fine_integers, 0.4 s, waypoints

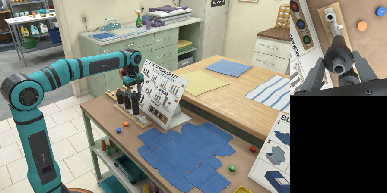R 615 -140 165, 0 0 -100, -89 46 0, 53. Base. Camera -327 -784 793, 74 45 -49, 50 -87 -4
61474,-14006,16538,-16336,26796,-3,5283,0,0,0

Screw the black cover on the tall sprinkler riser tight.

61421,-14056,16621,-1973,31335,-18,3968,-6,-34,0
